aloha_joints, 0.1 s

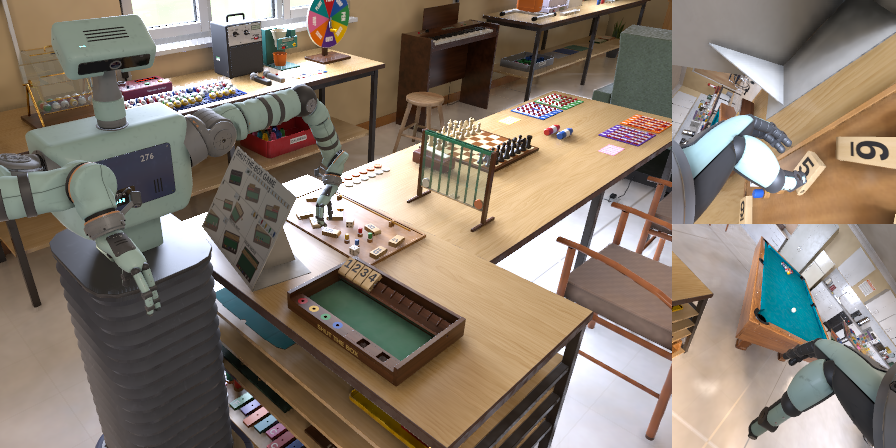R joints 94 74 -71 128 101 -95 107, 433 -173 382, 0 0 -100, 100 0 0, 81, tips 13 -10 103, 20 89 104, 5 90 105. L joints -5 99 -88 70 4 77 -26, 40 623 60, 16 7 -99, -35 94 1, 37, tips 13 -15 105, 20 -64 105, 6 -65 105. Torso joints 335. Base. Camera 1229 -469 973, -63 60 -50, 69 73 1
[-0.088, 1.728, -1.541, 1.226, 0.075, 1.352, -0.462, 0.45, 0.013, -0.015, 0.105, 0.020, -0.064, 0.105, 0.006, -0.065, 0.105, 1.635, 1.299, -1.240, 2.241, 1.760, -1.661, 1.866, 1.00, 0.013, -0.010, 0.103, 0.020, 0.089, 0.104, 0.005, 0.090, 0.105, 0.335, 0.000, 0.000, 0.000]

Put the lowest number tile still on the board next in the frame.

[-0.033, 1.673, -1.630, 1.172, 0.124, 1.371, -0.483, 0.45, 0.013, -0.015, 0.105, 0.020, -0.064, 0.105, 0.006, -0.065, 0.105, 1.636, 1.301, -1.239, 2.241, 1.761, -1.662, 1.864, 1.00, 0.013, -0.010, 0.103, 0.020, 0.089, 0.104, 0.005, 0.090, 0.105, 0.334, 0.000, 0.000, 0.000]
